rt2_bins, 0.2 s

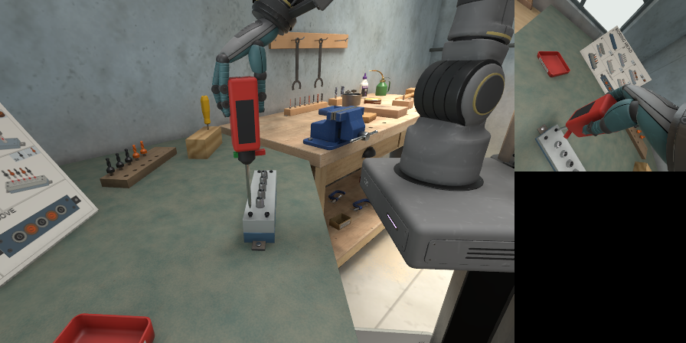R 421 114 1107, -2 -4 -100, 96 27 -3, 37, tips 15 18 108, 21 67 108, 2 67 111. Base. Camera 360 509 1167, 11 -91 -39, -99 -10 -4

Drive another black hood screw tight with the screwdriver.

0 128 128 125 128 128 128 186 128 128 128 128 128 128 128 128 128 128 128 128
